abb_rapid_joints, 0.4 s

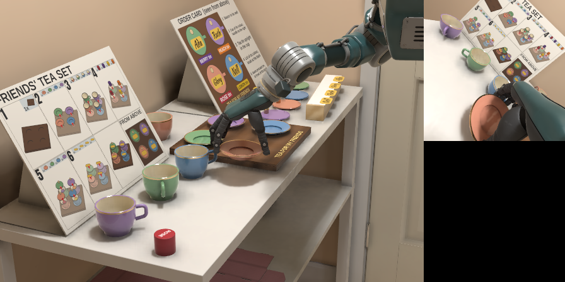R joints 3 49 -43 132 3 -72 58, 382 -136 854, 4 -1 -100, 100 5 4, 93, tips 15 -10 124, 21 98 125, 4 97 125, -13 95 121, -27 90 109. Torso joints 768. Base. Camera 206 1291 1433, 15 -92 -36, -99 -16 -2
MoveAbsJ [2.6,49.1,-42.6,131.8,3.3,-72.4,57.6], vmax, fine, tool0;
g_MoveTo 93.0;
Set_thumb [15.3,-10.3,123.6];
Set_index [21.5,97.8,125.1];
Set_middle [3.7,97.5,125.1];
Set_ring [-13.0,94.6,121.5];
Set_little [-27.4,90.0,108.9];
Set_torso [767.6];
Set_base [0.0,0.0,0.0];

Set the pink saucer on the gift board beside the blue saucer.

MoveAbsJ [-8.5,65.0,-32.4,130.8,7.3,-60.1,66.4], vmax, fine, tool0;
g_MoveTo 78.0;
Set_thumb [15.2,-3.6,125.4];
Set_index [20.4,92.8,125.5];
Set_middle [3.8,95.4,125.2];
Set_ring [-13.0,94.6,121.6];
Set_little [-28.0,92.0,108.1];
Set_base [-0.1,-0.1,0.0];
